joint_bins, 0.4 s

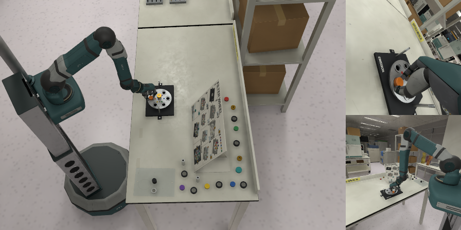R joints 13 54 126 -38 -15, 499 -97 945, 0 -16 -99, 100 -2 0, 12, tips 15 27 124, 15 64 125, 6 45 63. Torso joints 854. Base. Camera 78 -1154 2565, 24 46 -85, 84 -54 -6

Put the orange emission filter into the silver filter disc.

128 129 125 130 129 0 129 128 128 128 128 128 128 128 128 128 128 128 128
